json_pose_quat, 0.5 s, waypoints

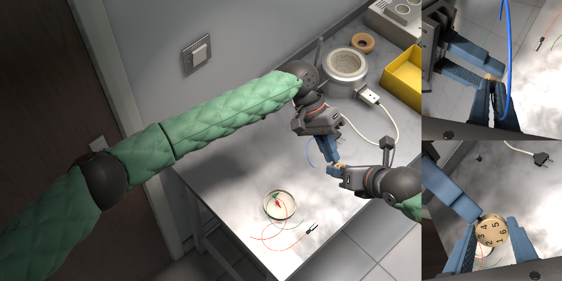R 710 -399 187, 56 45 -70, 28 -89 -35, 39. L 733 -378 209, -54 -44 -72, 35 67 -66, 7. Camera 158 -187 1190, 52 9 -85, 8 -100 -6
{"right": {"position": [0.710, -0.399, 0.187], "rotation": [0.219, -0.919, -0.075, -0.321], "gripper": 0.039}, "left": {"position": [0.733, -0.378, 0.209], "rotation": [0.209, -0.267, -0.889, 0.308], "gripper": 0.007}}

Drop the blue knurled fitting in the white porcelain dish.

{"right": {"position": [0.710, -0.398, 0.186], "gripper": 0.029}, "left": {"position": [0.734, -0.379, 0.209], "rotation": [0.293, 0.007, -0.927, 0.234], "gripper": 0.000}}
